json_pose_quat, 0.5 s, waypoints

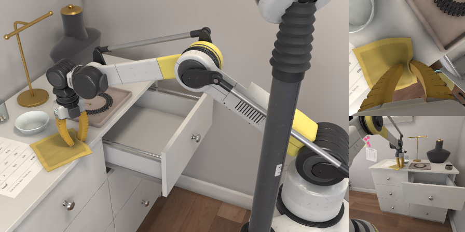R 552 547 827, 0 0 -100, 27 -96 0, 20. Camera -542 606 1680, 76 -29 -58, -36 -93 -1
{"arm": {"position": [0.552, 0.547, 0.827], "rotation": [0.002, 0.991, 0.135, -0.001], "gripper": 0.020}}

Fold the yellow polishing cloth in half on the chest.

{"arm": {"position": [0.549, 0.558, 0.823], "rotation": [0.002, 0.991, 0.134, -0.002], "gripper": 0.004}}
